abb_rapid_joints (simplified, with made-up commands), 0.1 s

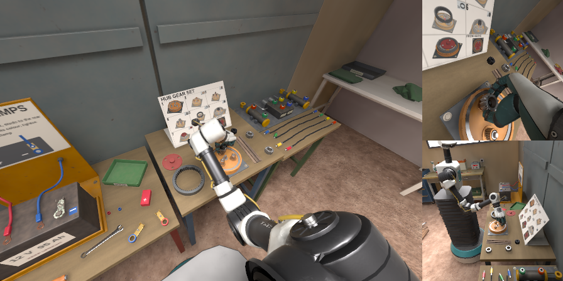R joints 23 9 96 -25 -98 59, 490 -379 72, 0 0 -100, 38 -93 0, 36, tips 15 20 124, 23 71 125, 6 70 126, -10 43 56, -22 41 51. Torso joints 292. Base. Camera 100 -48 648, 57 -39 -72, -53 -85 4
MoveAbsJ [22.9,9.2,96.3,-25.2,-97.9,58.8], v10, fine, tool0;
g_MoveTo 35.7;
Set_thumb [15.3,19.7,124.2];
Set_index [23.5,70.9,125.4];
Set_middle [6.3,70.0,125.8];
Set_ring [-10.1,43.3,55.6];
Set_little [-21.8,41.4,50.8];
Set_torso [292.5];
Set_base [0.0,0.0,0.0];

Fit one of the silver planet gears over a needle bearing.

MoveAbsJ [22.7,9.3,96.0,-25.2,-97.5,59.1], v20, fine, tool0;
g_MoveTo 20.9;
Set_thumb [17.5,47.7,116.2];
Set_index [22.3,57.0,121.2];
Set_middle [5.8,55.9,121.0];
Set_ring [-10.2,43.6,55.3];
Set_little [-21.4,41.4,50.9];
Set_base [0.0,-0.1,0.0];
